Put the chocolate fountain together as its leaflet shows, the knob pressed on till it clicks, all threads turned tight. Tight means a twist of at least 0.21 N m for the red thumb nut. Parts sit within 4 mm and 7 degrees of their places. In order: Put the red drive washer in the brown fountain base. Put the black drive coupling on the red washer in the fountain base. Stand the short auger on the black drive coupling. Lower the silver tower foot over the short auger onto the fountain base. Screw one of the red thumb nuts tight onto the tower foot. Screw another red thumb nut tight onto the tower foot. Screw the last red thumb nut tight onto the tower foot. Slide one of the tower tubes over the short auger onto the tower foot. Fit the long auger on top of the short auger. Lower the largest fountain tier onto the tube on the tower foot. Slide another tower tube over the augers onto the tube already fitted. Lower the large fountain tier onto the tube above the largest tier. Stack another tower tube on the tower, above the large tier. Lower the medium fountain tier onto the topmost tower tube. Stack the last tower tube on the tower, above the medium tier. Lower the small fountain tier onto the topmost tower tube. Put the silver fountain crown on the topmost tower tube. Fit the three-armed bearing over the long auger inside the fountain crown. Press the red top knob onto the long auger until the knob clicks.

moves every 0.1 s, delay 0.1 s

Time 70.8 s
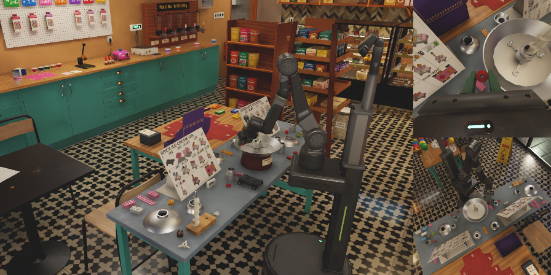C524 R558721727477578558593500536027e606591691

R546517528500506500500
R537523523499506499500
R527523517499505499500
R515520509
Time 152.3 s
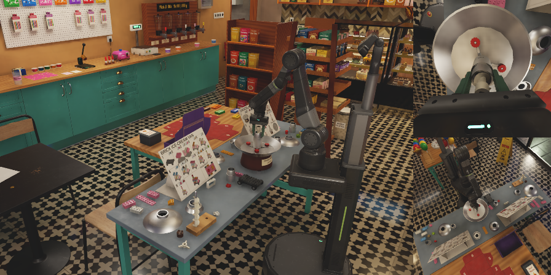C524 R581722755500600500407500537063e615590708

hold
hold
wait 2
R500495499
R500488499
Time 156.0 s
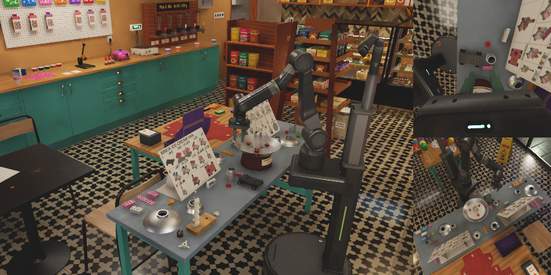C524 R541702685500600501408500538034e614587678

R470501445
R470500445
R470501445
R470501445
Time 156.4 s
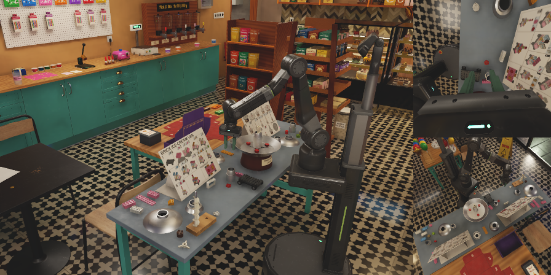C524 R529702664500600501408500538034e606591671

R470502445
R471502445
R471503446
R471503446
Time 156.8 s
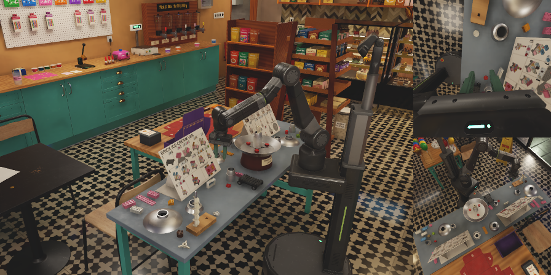C524 R515703639500600501408500538034e595598659

R472504446
R472505446
R472506447
R472507447
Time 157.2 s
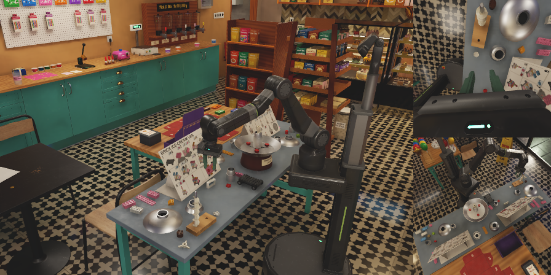C524 R502706615500600501408500538034e584611646

R472508448
R475508452
R479507460
R486504473
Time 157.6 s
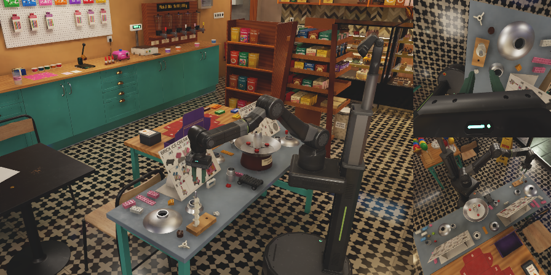C524 R488710591500600501408500538034e571635629

R492502484
R497500493
hold
R501498501499500500500
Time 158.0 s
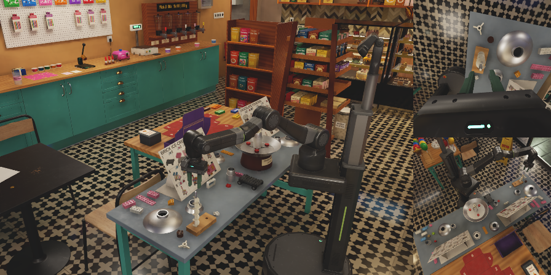C524 R486711587500600501408500538034e569642626

hold
hold
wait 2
R502498501
hold
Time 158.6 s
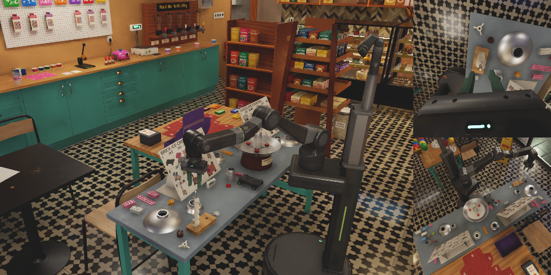C524 R486711587500600500408500538034e569641626

R502498502
hold
hold
hold
R503506500
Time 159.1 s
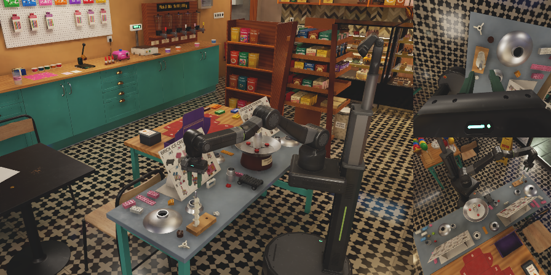C524 R486711587500600500408500538034e569641627

R504513499500499501500
R503520499
R503524500
R502523500
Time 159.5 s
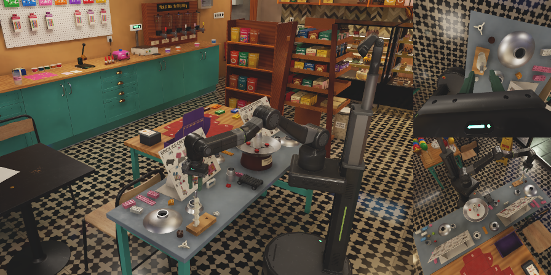C524 R487718586500600500407499537034e569642626

R501516500
R501508501
hold
hold
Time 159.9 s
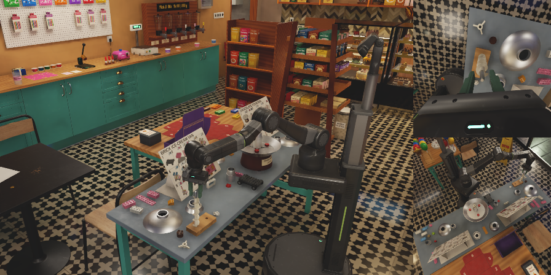C524 R487724586500600500407499537034e569644625

R502498501499500500466
hold
hold
hold
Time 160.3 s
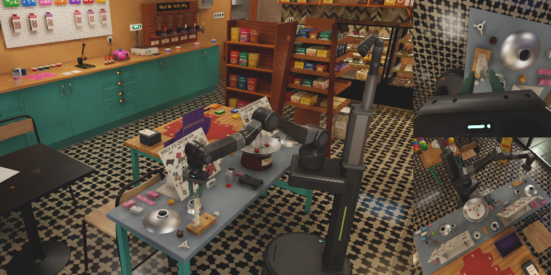C524 R487724586500600499407500537017e569643626

hold
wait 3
R501493501
R501484501
R504474504
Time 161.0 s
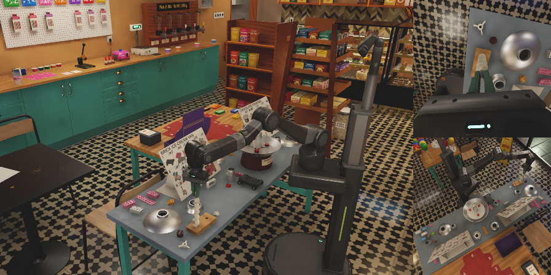C524 R487722586500600500407500537009e569642626

R507467509
R514463521
R521462533501500500500
R526462542
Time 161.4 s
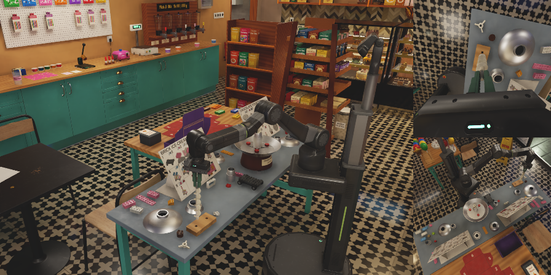C524 R491708593499600500407500537009e575627633

R527465547
R528468550
R528470550
R528471551
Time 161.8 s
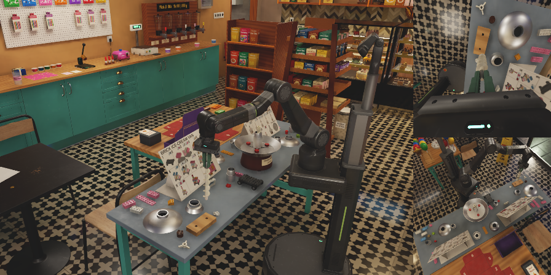C524 R503694613499600500407499537009e588607647

R528472552
R528474552
R528475552
R528475553
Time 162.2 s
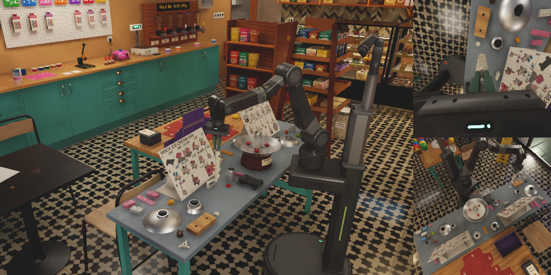C524 R515682636499600500407499537009e602594661

R528476553
R528477553
R528477554
R528477555
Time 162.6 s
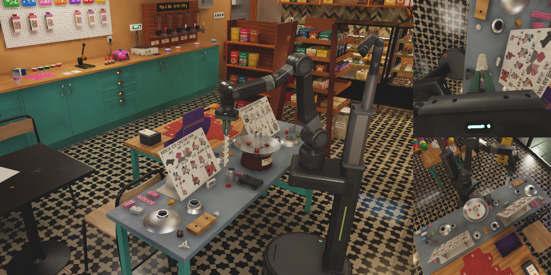C524 R526673656499600500407499537009e614588671

R528479555
R528480554
R528480554
R528480555
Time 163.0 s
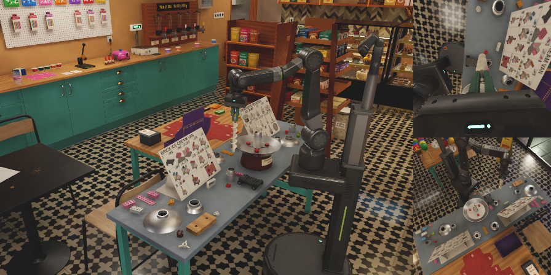C524 R540663682499600500407499537009e632583681

R528481555
R528482555
R528484556
R529485556
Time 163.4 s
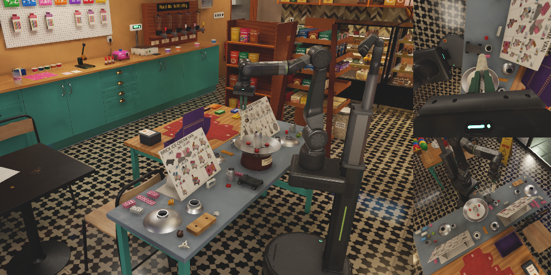C524 R553655706499600500407499537009e642582683

R529486556
R529487556
R530489556500501499500
R531493556
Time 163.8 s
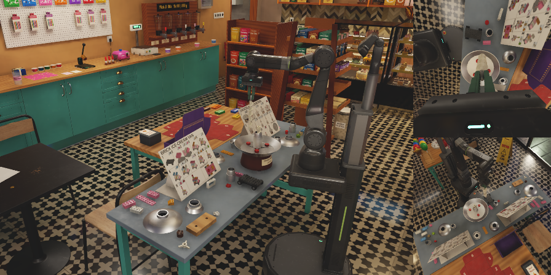C524 R566650730499600499407499538009e645582684

R530497554
R528506547
R523513537
R513516522500500500500
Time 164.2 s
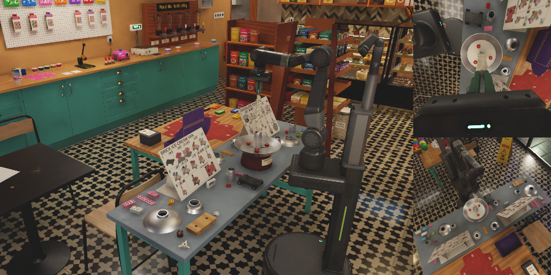C524 R578650750500600499408500538009e644582686

R505515508
R500509501
hold
hold
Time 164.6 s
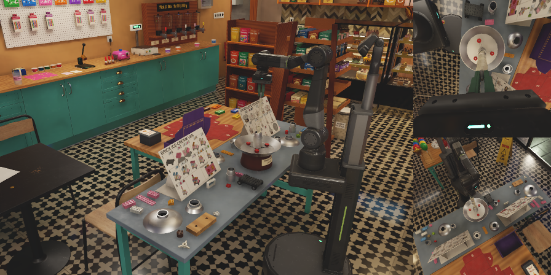C524 R582656755500600499408500538009e642582687

hold
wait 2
R499500498
hold
R500500499
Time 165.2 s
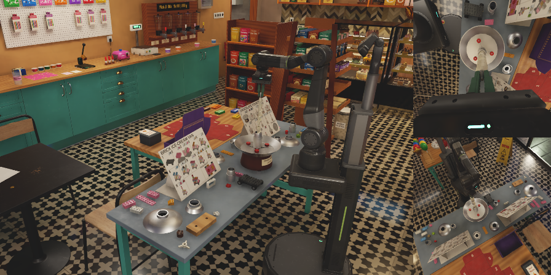C524 R581656755500600499408500538009e642582687

hold
hold
R501503499
R502507500
R502509500
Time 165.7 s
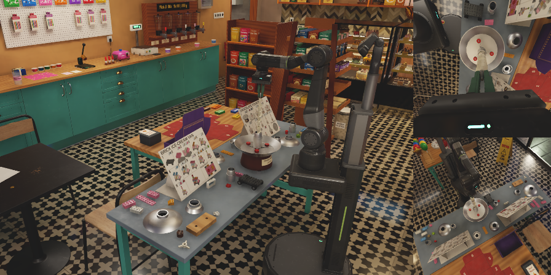C524 R581657755500600499408500538009e642582687

R500508500
R500504499
hold
hold
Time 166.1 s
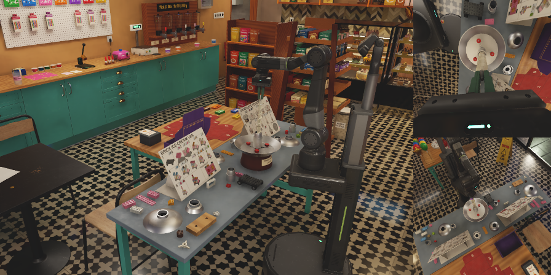C524 R582660755500600499408500538009e641582688

hold
R500504499
R500508499
R500506500
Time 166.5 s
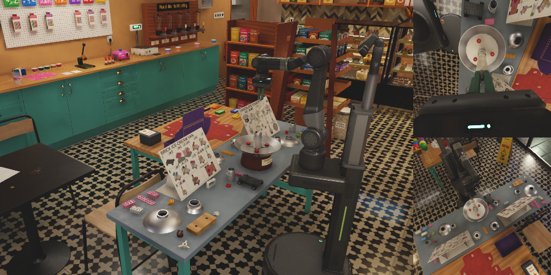C524 R582662755500600499408500538009e641582688

R500502500
hold
hold
R500501499500500500517
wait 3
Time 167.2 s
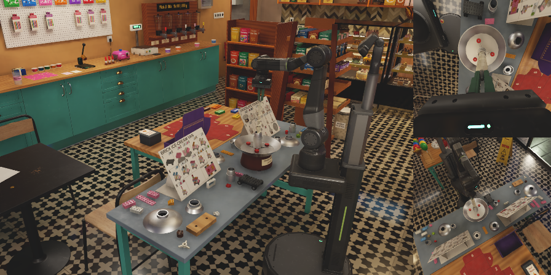C524 R581662755500600499408500538009e641582688

hold
hold
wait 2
R501493500
R500485499500500500540
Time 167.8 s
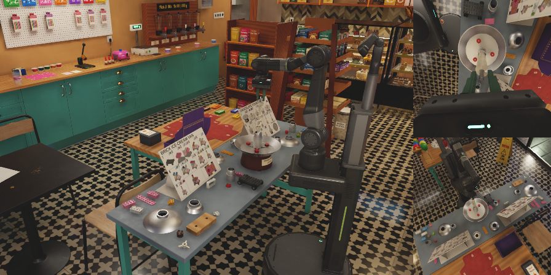C524 R581662755500600499408500538026e641582688

R496473495498500501540
R490467488495501502540
R476477473491503504540
R463493459487504506540
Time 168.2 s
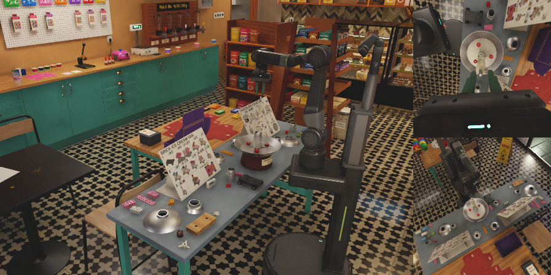C524 R578651752497600494408500539038e642582687

R458506453488503506533
R458514453490503505500
R459519453491502504500
R459522454492502503500
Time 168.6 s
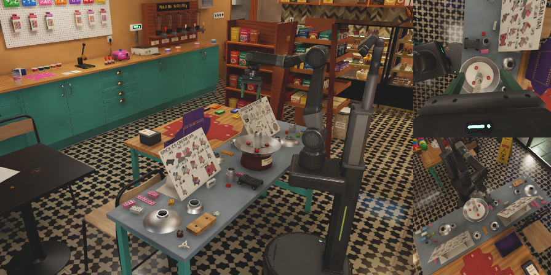C524 R557655729488596476410500544082e638582688

R460523455494502503500
R461525456494502504500
R462526456494502504500
R462527457495502503500
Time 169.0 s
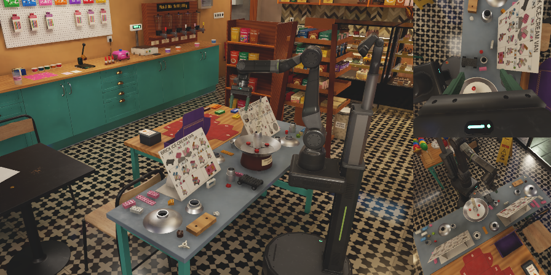C524 R542665713484594469411500546082e632583688

R462527457495501503500
R463528457495501503500
R463529458495502503500
R463529458495502503500
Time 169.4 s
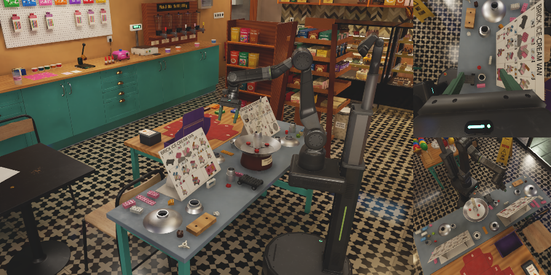C524 R525676694480591463412500548082e620586688

R463529458496502503500
R464530458496501503500
R465531459495501503500
R465531460496502503500
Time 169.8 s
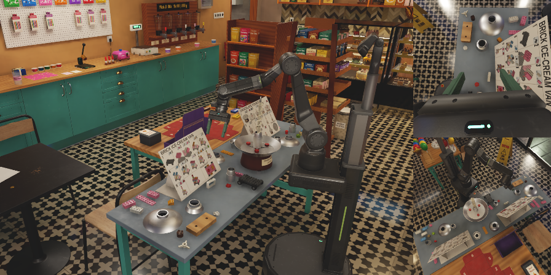C524 R508689676476587458413500549082e604591685

R465532460496502504500
R465532459495502504500
R465532460495502503500
R465533461495502503500
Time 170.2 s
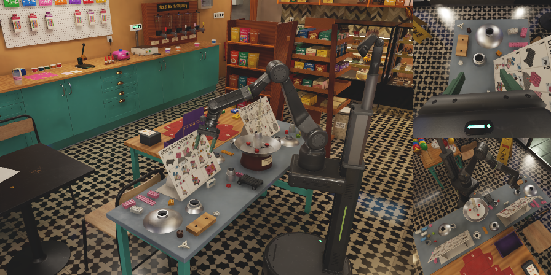C524 R490705656471583452414500552082e584603677

R465534461495501504500
R466534461495502504500
R467535462495502504500
R467535462495502504500
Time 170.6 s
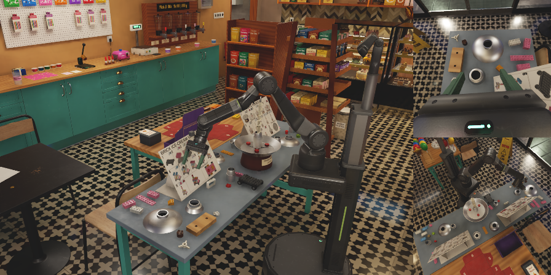C524 R475720638466578447416500554082e569617670

R466536463494502505500
R467537463493502505500
R468538465492503506500
R469538466492503506500
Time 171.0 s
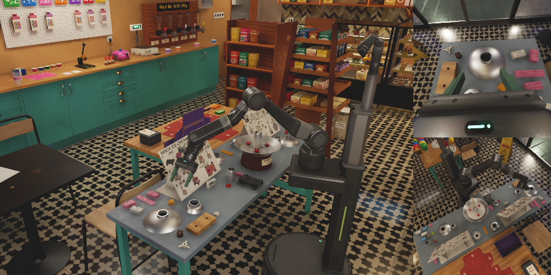C524 R460736622460570441417500556082e557635662

R473536471492503506500
R479532477492503506500
R486523485493503505500
R492514491496502504500
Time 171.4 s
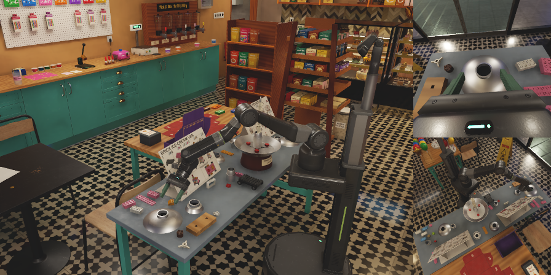C524 R450750611453560435419500559082e549653659

R496506497
hold
hold
hold
hold
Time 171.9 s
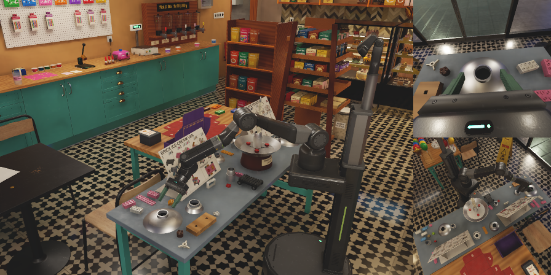C524 R448752610451558435420499560082e548655658

hold
R502499502
hold
R502498501
hold
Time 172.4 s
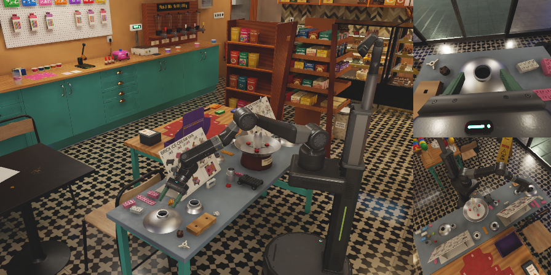C524 R449752610451558435420499560082e548655658

hold
R498503497499500500500
R494508492
R491516487
R490519485
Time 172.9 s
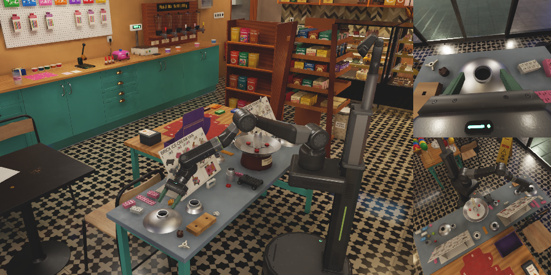C524 R447754609451558435420500560082e547658657

R493519489499501500500
R497514495
R500507499
hold
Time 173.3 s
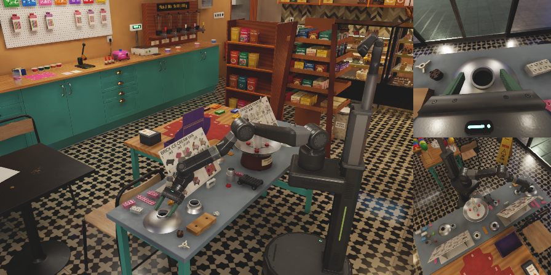C524 R443762604451557434420501560082e545669654

hold
R501499500500500500460
R501498501500500500460
R501498501500500501460
hold
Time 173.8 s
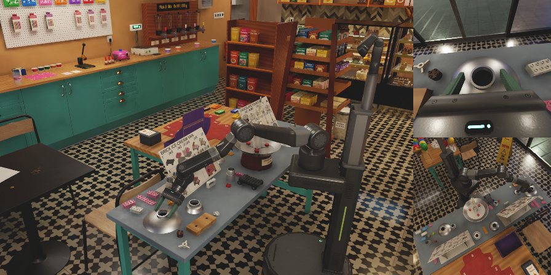C524 R443762603451557434420501560082e545669654

R501499500500500500460
R501499500500500500460
R502499500500500500490
R502499501500500500490
R501499501500500500490
hold
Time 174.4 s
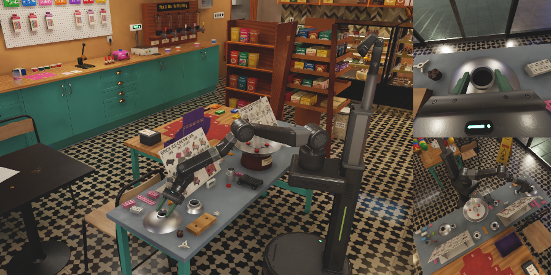C524 R443762603450557434420500560057e545669654

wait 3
R501492500
R502483501
R504466502
R508452505
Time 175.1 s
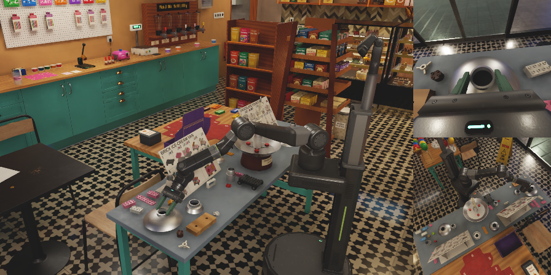C524 R444756604450557435420500561057e547663655

R513442509
R517439512
R520438514
R523439516
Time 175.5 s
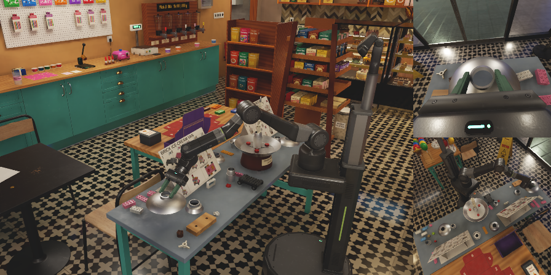C524 R451730608450557435421500561057e555640658

R524440518
R525441519
R527442520
R528442521
